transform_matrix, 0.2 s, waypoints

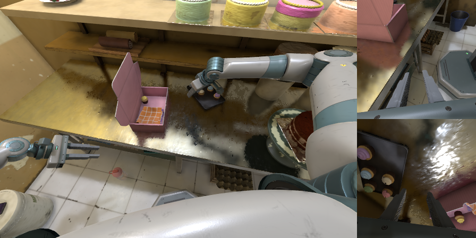R 675 -216 118, 44 15 -89, -41 91 -5, 55. L 445 335 38, 10 -70 -70, -99 -14 0, 33. Base. Head -12 54. Camera 126 -14 661, 57 -12 -81, -20 -98 0
right matrix: -0.799 -0.410 0.439 0.675 -0.384 0.911 0.152 -0.216 -0.463 -0.047 -0.885 0.118; gripper: 0.055
left matrix: 0.098 -0.990 0.100 0.445 -0.697 -0.140 -0.703 0.335 0.710 -0.001 -0.704 0.038; gripper: 0.033
base: 0.000 0.000 0.000
head: -0.201 0.948

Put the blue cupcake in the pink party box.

right matrix: -0.825 -0.243 0.511 0.673 -0.230 0.969 0.089 -0.256 -0.516 -0.044 -0.855 0.112
